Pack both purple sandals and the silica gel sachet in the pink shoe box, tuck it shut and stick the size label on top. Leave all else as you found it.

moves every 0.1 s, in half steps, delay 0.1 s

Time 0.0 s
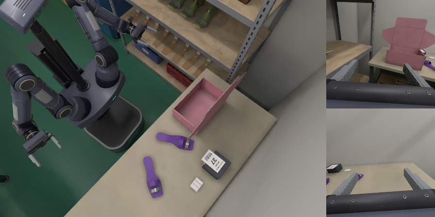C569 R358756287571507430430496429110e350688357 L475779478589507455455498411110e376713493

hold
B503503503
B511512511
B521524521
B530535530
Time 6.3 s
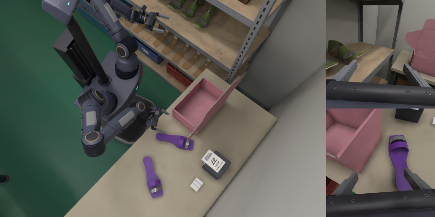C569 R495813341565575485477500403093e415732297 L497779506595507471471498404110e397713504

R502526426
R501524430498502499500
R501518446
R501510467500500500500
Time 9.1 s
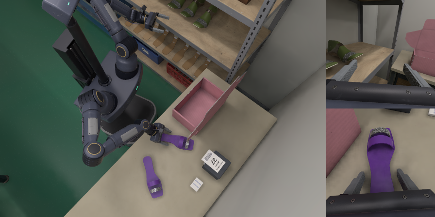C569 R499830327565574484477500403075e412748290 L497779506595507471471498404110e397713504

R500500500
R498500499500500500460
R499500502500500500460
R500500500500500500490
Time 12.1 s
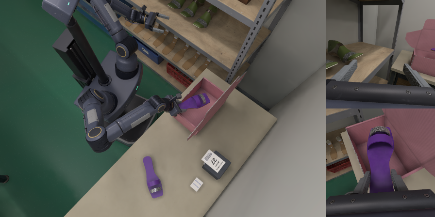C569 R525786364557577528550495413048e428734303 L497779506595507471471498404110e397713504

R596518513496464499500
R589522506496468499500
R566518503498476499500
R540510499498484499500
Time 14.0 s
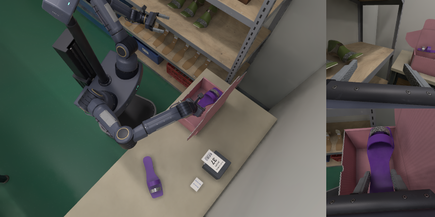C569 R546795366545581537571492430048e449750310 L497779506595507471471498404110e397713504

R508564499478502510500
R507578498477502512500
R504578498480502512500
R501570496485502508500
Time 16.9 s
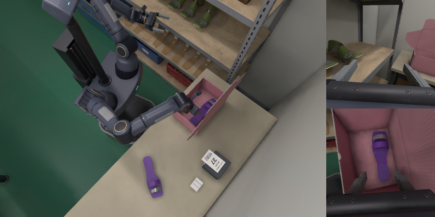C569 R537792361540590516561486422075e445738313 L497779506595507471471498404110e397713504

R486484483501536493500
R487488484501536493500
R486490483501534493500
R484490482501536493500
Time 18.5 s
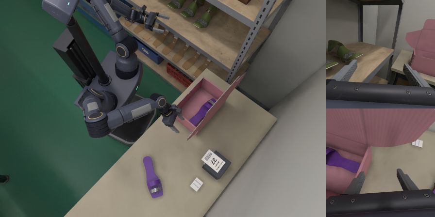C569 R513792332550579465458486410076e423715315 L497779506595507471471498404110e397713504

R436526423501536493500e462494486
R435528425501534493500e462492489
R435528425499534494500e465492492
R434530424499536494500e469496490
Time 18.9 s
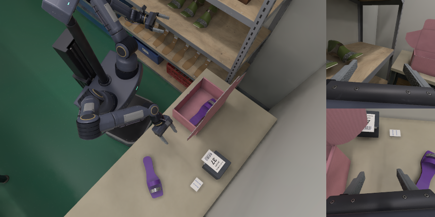C569 R498799314542577451433490427076e415713312 L497779506595507471471498404110e397713504

R434532424501536493500e471500488
R435534428501536493500e475504487
R435538428501536493500
R434542429501536493500
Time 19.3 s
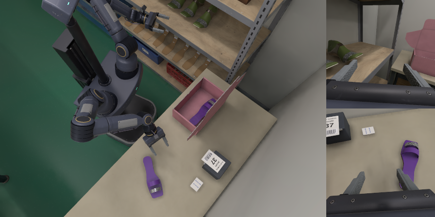C569 R483807298531575442415495447076e409714309 L497779506595507471471498404110e397713504

R437544432501536493500
R440544437501534496500
R444542443501530496500
R458532457499522494500
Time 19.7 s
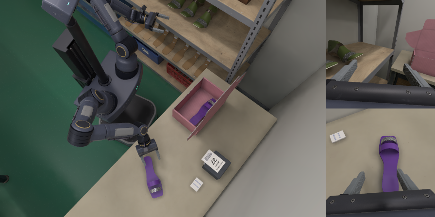C569 R471816285520575436405499469076e406717305 L497779506595507471471498404110e397713504

R473520473500514497500
R486508488500508500500
hold
R499500502
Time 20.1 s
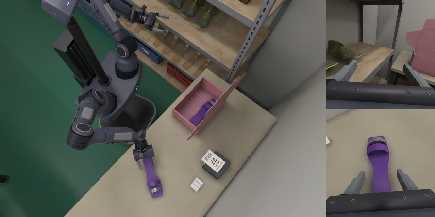C569 R469818282517574435404499474076e406719304 L497779506595507471471498404110e397713504

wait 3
R502500501
hold
hold
R500500500
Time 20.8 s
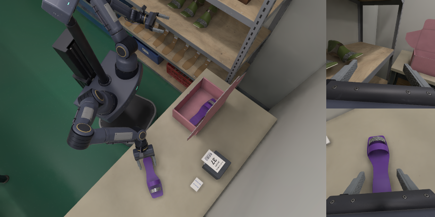C569 R469818282517574435404499473076e406719304 L497779506595507471471498404110e397713504

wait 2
R500510497
R501524493
R503540487e512536476
R504548483
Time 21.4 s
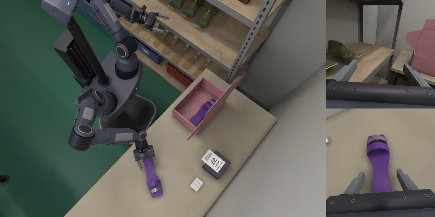C569 R469823281517574435404499473076e408724301 L497779506595507471471498404110e397713504

R504542485
R502532491
R501514496
R498504499
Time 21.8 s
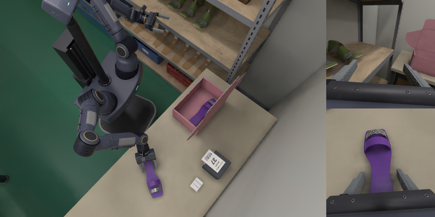C569 R470830279517574435404499474076e410729298 L497779506595507471471498404110e397713504

hold
R499500502500500500460
R500498500500500500460
R500498500500500500460
hold
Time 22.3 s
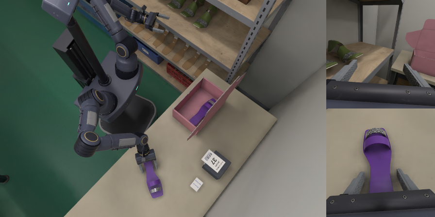C569 R470830278517574435404499474071e410729298 L497779506595507471471498404110e397713504

R499500502500500500460
R499500502500500500460
R498500499500500500490
R500500497500500500490
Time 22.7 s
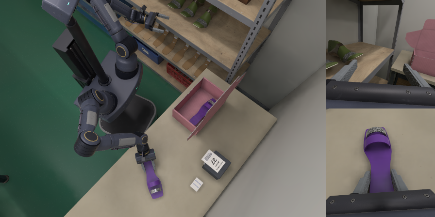C569 R470830279518574435404500473048e410729298 L497779506595507471471498404110e397713504

R500500497500500500490
hold
hold
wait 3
R499488502
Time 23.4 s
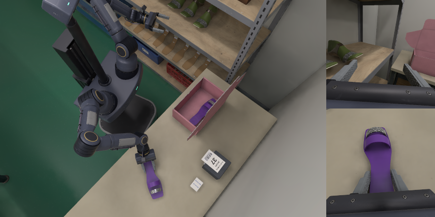C569 R470830279518574435404500473048e410729298 L497779506595507471471498404110e397713504

R499470502
R502444510500494500500
R503428521500486500500
R506432536500476500500
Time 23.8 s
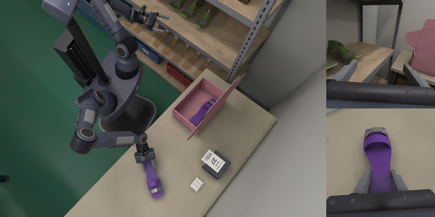C569 R471820281521575437405500468048e406720303 L497779506595507471471498404110e397713504

R510452547500468500500
R512462554500464500500
R511464556500462500500
R511466556502464501500
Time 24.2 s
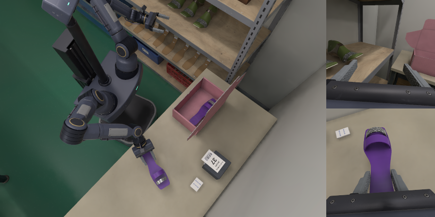C569 R473811292536575445416499445048e399711310 L497779506595507471471498404110e397713504

R511466556502464501500
R511466556502462501500
R509464557502462501500
R508464556502464501500
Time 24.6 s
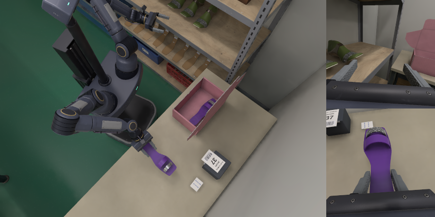C569 R476803306550577459437499422048e392704318 L497779506595507471471498404110e397713504

R509466555500464500500
R509466557501464498500
R509466557503464500500
R512466557502464501500
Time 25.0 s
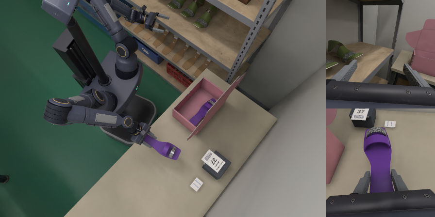C569 R478796318558577475461500408048e387698327 L497779506595507471471498404110e397713504

R516468555502464501500
R522472558502462501500
R526476556500462500500e493506486
R532478555501462498500
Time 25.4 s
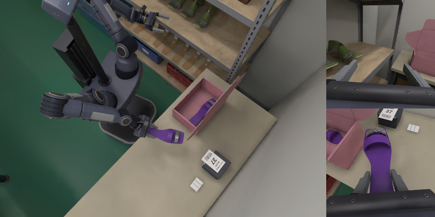C569 R482791329562578490484500401048e384697329 L497779506595507471471498404110e397713504

R536482556503464500500
R543486557502464501500
R552488559502462501500
R559492557503462500500
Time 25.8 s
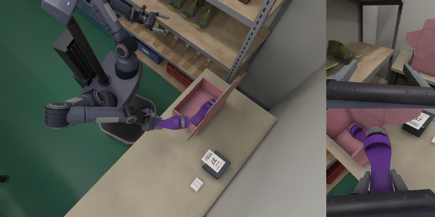C569 R493788343561579511515502401048e390705317 L497779506595507471471498404110e397713504

R563496555503464500500
R570500556501464498500
R575502557501464498500
R579506555502464501500
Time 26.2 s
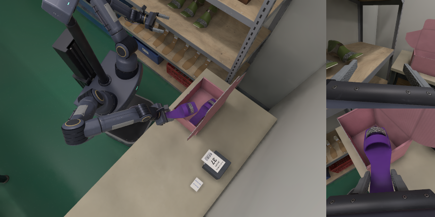C569 R507788353556579526538503408048e407718305 L497779506595507471471498404110e397713504

R583506556502462501500
R586506556501462498500
R583506556501464498500
R580506554503466500500
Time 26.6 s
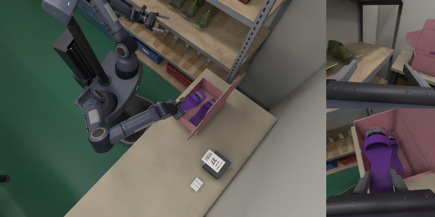C569 R525790366545579541563505422048e431735303 L497779506595507471471498404110e397713504

R571506549503470500500
R553504536501478498500
R532500521501486498500
R512498507501494498500
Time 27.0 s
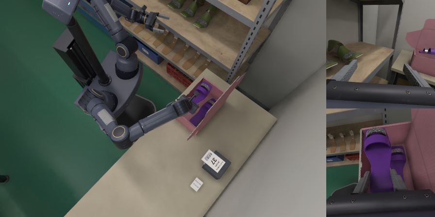C569 R537791374537579549575506435048e446745309 L497779506595507471471498404110e397713504

R502498501501498498500
hold
hold
R497496500
hold
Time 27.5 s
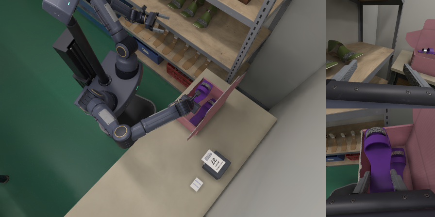C569 R538791374536579550576506435048e446746310 L497779506595507471471498404110e397713504

R497496500
R496496499
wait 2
R497496500
hold
R497502500500500500500
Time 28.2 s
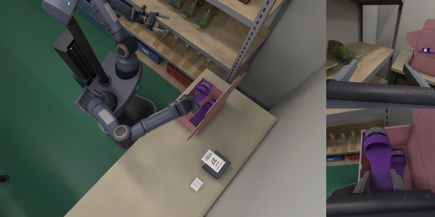C569 R538791374536579550576506435048e446746310 L497779506595507471471498404110e397713504

R499514502497500503500
R500534503494498510500
R505554504487498518500
R503570505485498521500
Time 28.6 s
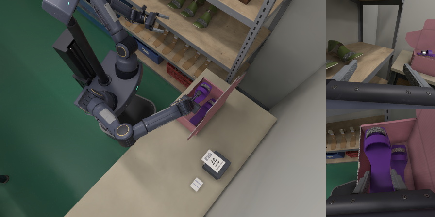C569 R538798374529584546576509436048e451747313 L497779506595507471471498404110e397713504

R502578504485498521500
R499576502487498515500
R496566499492498509500
R494552498496500505500
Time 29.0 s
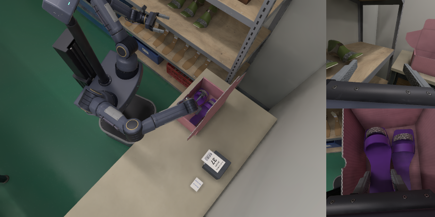C569 R539815375518591538576512436048e457753320 L497779506595507471471498404110e397713504

R491544498
R487542497
R487542497
R490538499
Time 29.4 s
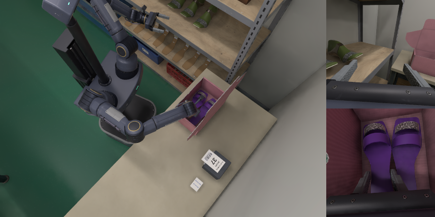C569 R537824374518591538575512435048e457757318 L497779506595507471471498404110e397713504

R490530499497498500500
R493518499497498500518
R496506499500500500500
hold
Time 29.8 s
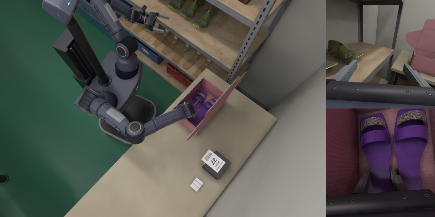C569 R536829374518591537575512435047e457759318 L497779506595507471471498404110e397713504

hold
hold
hold
hold
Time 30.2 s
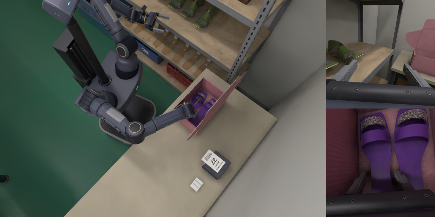C569 R536829374518591537575512435065e458759318 L497779506595507471471498404110e397713504

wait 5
R498500499
hold
hold
R500486497
R501468496
R499436494
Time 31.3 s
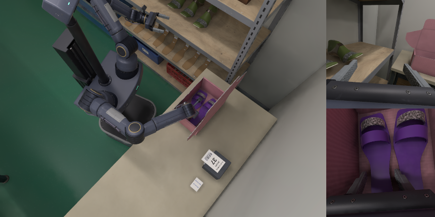C569 R536825374518591537576512436065e457758318 L497779506595507471471498404110e397713504

R498412490
R493396486
R485392480500500500522
R476396469498506499500
